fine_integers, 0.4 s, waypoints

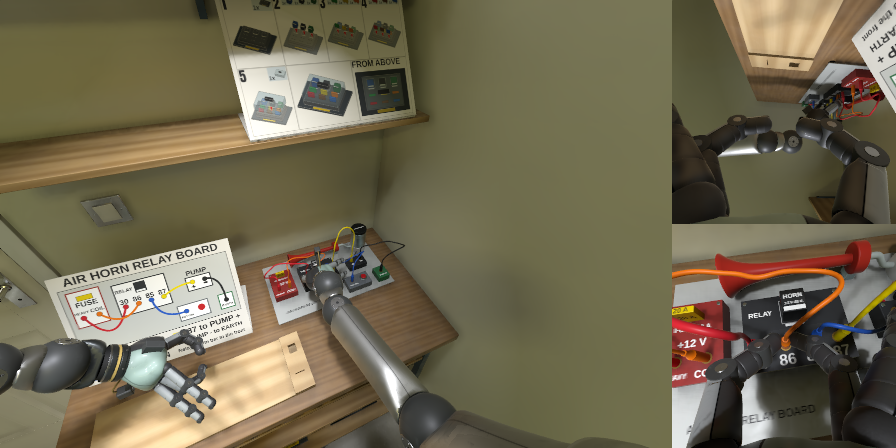R 744 -55 65, 75 7 -66, 13 -99 3, 4, tips 0 -11 144, 23 97 134, 0 12 146, -23 97 134. L 450 217 187, 20 -72 -67, 97 26 1, 21, tips 0 20 129, 23 -103 129, 0 -19 130, -23 -103 129. Base. Camera 139 -13 792, 75 -14 -64, -18 -98 0
74391,-5535,6528,-28351,-2024,-12842,440,0,-1059,14399,2303,9680,13401,0,1151,14619,-2303,9689,13373,44953,21691,18689,14565,18969,-6434,2130,0,2032,12923,2303,-10274,12907,0,-1867,13048,-2303,-10275,12905,0,0,0

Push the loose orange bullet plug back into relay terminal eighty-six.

74587,-5571,6728,-28707,-2069,-12131,0,0,150,13892,2303,8869,14011,0,-1052,13619,-2303,8631,14069,44957,21732,18663,14562,18966,-6431,2110,0,2022,12927,2303,-10269,12912,0,-1863,13100,-2303,-10270,12911,11,-27,-6
